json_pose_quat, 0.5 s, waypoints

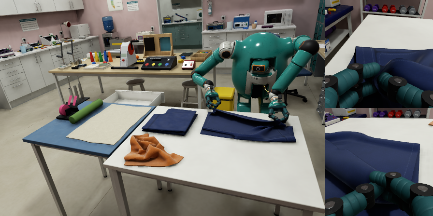R 461 -311 858, 92 23 -31, 24 -97 -1, 0, tips 0 -1 143, 12 -3 144, -12 11 144. L 624 32 854, 95 -4 -31, -4 -100 0, 0, tips 0 6 142, 12 -6 144, -12 -7 144. Base. Camera 1789 -266 1476, -87 -26 -41, -24 97 -10
{"right": {"position": [0.461, -0.311, 0.858], "rotation": [0.076, -0.803, -0.094, -0.584], "gripper": 0.000, "thumb": [0.000, -0.001, 0.143], "index": [0.012, -0.003, 0.144], "middle": [-0.012, 0.011, 0.144]}, "left": {"position": [0.624, 0.032, 0.854], "rotation": [0.013, 0.808, -0.018, 0.588], "gripper": 0.000, "thumb": [0.000, 0.006, 0.142], "index": [0.012, -0.006, 0.144], "middle": [-0.012, -0.007, 0.144]}, "base": [0.000, 0.000, 0.000]}

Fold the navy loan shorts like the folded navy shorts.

{"right": {"position": [0.478, -0.314, 0.876], "rotation": [0.076, -0.779, -0.087, -0.616], "thumb": [0.000, 0.025, 0.124], "index": [0.012, -0.021, 0.132], "middle": [-0.012, -0.012, 0.134]}, "left": {"position": [0.634, 0.031, 0.888], "rotation": [0.013, 0.809, -0.017, 0.588], "thumb": [0.000, -0.017, 0.127], "index": [0.012, 0.013, 0.134], "middle": [-0.012, 0.013, 0.134]}}
